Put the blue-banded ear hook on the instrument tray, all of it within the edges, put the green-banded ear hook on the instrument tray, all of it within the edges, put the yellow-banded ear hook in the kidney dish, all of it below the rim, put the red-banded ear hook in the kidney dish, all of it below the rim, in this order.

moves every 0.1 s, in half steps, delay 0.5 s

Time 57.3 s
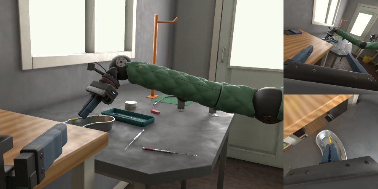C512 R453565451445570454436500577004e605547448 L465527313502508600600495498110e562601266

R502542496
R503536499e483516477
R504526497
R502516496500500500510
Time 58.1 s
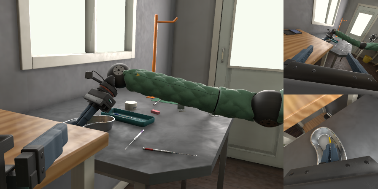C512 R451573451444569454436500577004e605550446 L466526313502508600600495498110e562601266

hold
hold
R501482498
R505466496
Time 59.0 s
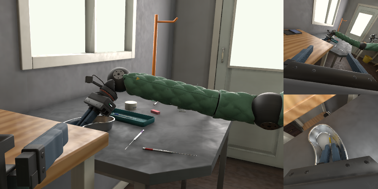C512 R451575450445569454436500577010e605551445 L466526313502508600600495498110e562601266

R594496448497538505514e604546517
R595498446497538505500e600540513
R595498446498538504500e591534508 L499498497
R597500445498538504500
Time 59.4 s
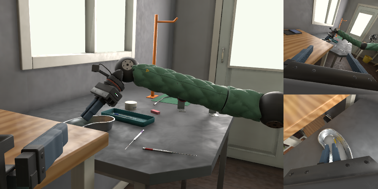C512 R458565447440569460444499583010e615552451 L466526313502508600600495498110e562601266

R596504447500538504500
R596514447500540504500
R596522447500540504500
R593526450498538504500
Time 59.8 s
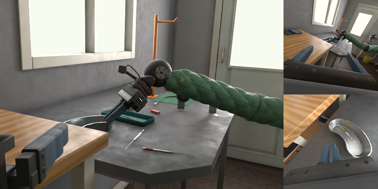C512 R480564436428566480472499596024e643562458 L466526313502508600600495498110e561601266

R586526453498534504500
R564520464499526502500
R543514475500518500500
R519506490
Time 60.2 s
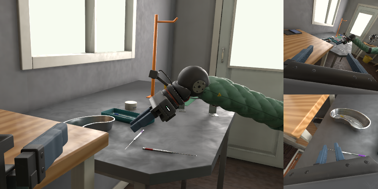C512 R498565427423564498497499600024e657567457 L466526313502508600600495498110e561601266

hold
hold
hold
R502496496
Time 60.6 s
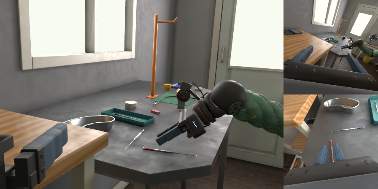C512 R516570418423562517522500598024e670578451 L466526313502508600600495498110e561601266

hold
hold
R500498496
hold
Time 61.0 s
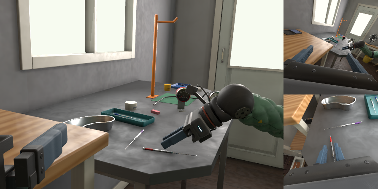C512 R518571418424562519524500597024e670578450 L465527313502508600600495498110e561601266

hold
hold
R493510501
R486520506
R486520504
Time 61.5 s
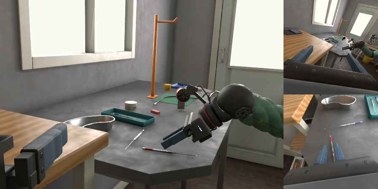C512 R518571417424562519524500597024e670579450 L466527313502508600600495498110e561601266

R492512502
hold
hold
hold
R499496497502500501476
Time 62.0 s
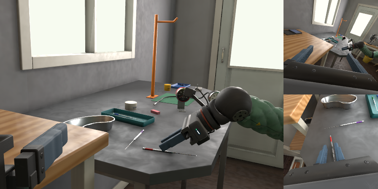C512 R516574418424562519524500597024e669580449 L465527313502508600600495498110e561601266

hold
hold
hold
hold
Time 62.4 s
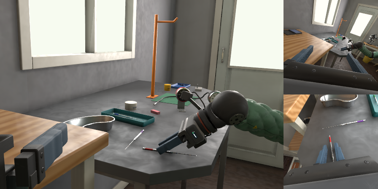C512 R515576418424562519524500597024e670580449 L466526313502508600600495498110e561601266

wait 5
R500498500
hold
hold
hold
R500484500
R495470502500496500500
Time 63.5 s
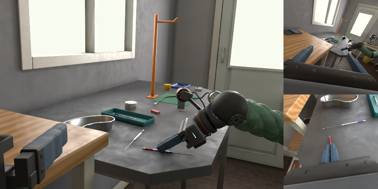C512 R515576418424562519524500597004e669580449 L465527313502508600600495498110e561601266

R477446508500488500500
R460432515500480500500
R444438524500472500500
R432456529500466500500
R428476532499464502500
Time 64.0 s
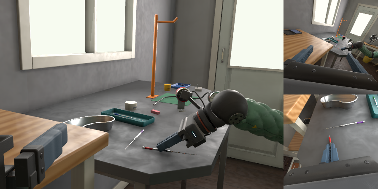C512 R514573419423562518523499597004e668579450 L465527313502508600600495498110e561601266

R427488531499462502500
R425494535500462500500
R426496533500462500500
R426496533500462500500
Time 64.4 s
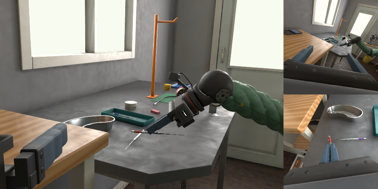C512 R505563423422562507508499600004e662572454 L465527313502508600600495498110e561601266

R426498533500462500500
R426498533499462502500
R426498533499462502500
R427502531502464501500
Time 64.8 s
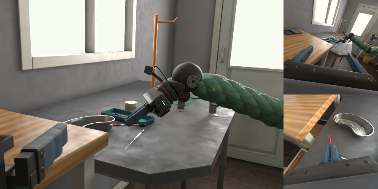C512 R489561430423562486481500598004e652564459 L465527313502508600600495499110e561601266

R428504532502464501500
R432508529502466501500
R438508528502468501500
R454506518503478499500
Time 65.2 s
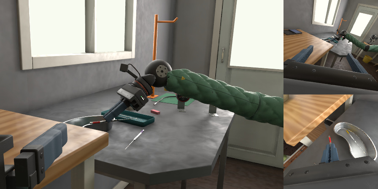C512 R473562436430562464455501589004e637559458 L465527313502508600600495498110e561601266

R471502512501486498500
R488498505500494500500 L504496497
R498496499502498501500
hold
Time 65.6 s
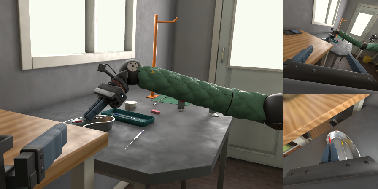C512 R458564443441561447433500574004e616553451 L465527313502508600600495498110e561602266

hold
R501514498
R501532498
R502542496
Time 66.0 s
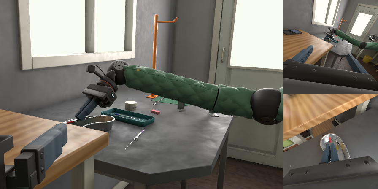C512 R452565445447561442426500568004e604548447 L466526313502508600600495498110e562602266

R502538496
R502526496 L502496496
R502516496500500500510
R502504496500500500506
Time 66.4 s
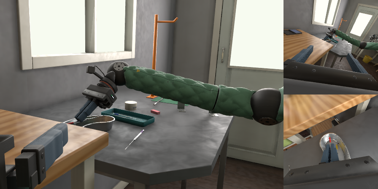C512 R452567445447562442426500568004e604548447 L466526313502508600600495498110e561602266

hold
hold
hold
hold
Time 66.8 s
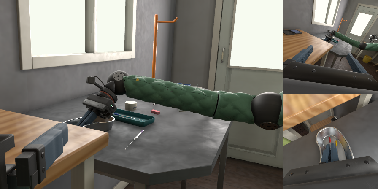C512 R452575445447562442427500568007e604551445 L466526313502508600600495498110e561602266

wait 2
R501478498
R503456499
R507428504e484478500
R513412509500500500530
R522400518
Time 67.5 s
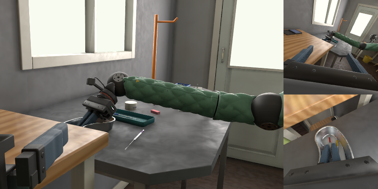C512 R452575445447562442427500568010e604552445 L466526313502508600600495498110e561602266

R528404524
R526418523
R518446517
R510470507
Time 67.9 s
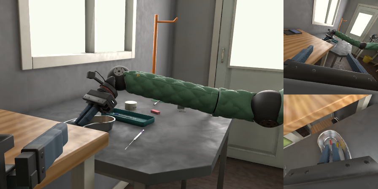C512 R453568446447562442427500568010e605549446 L466526313502508600600495498110e561602266

R504488500
hold
hold
hold
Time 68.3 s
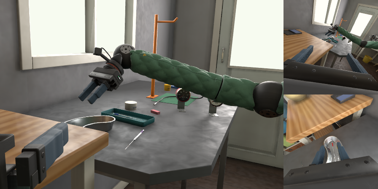C512 R457550450447562442427500568040e607543452 L466526313502508600600495498110e562601266

hold
hold
hold
hold
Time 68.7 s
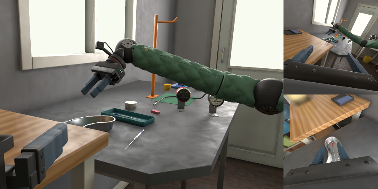C512 R458546452447562442427500568040e608541453 L466526313502508600600495498110e561601266

hold
hold
hold
hold
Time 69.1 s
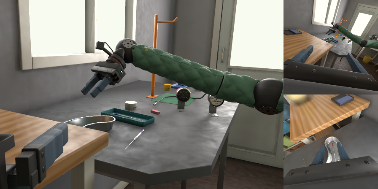C512 R458546452447562442427500568040e608541453 L466526313502508600600495498110e562601266

hold
hold
hold
hold
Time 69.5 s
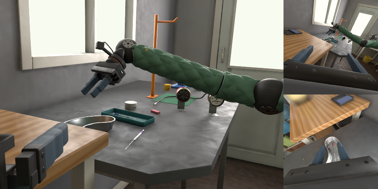C512 R458546452447562442427500568040e608541453 L466526313502508600600495498110e562601266

done
